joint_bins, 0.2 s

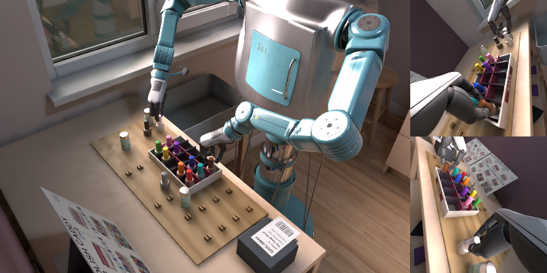R joints 24 74 -60 116 41 -27 22, 371 -292 79, 4 2 -100, 82 56 4, 6, tips 15 31 125, 16 62 126, 7 43 74. L joints 69 28 -108 113 18 -55 71, 373 12 85, 2 -2 -100, -77 64 -3, 9, tips 15 -29 124, 16 -62 126, 6 -45 63. Torso joints 397. Base. Camera 947 677 922, -49 -59 -64, -78 63 1

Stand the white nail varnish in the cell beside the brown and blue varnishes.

128 128 128 128 128 128 128 0 128 129 127 128 128 128 128 128 128 132 129 130 133 133 124 127 42 128 132 128 127 122 128 128 128 131 128 128 128 128
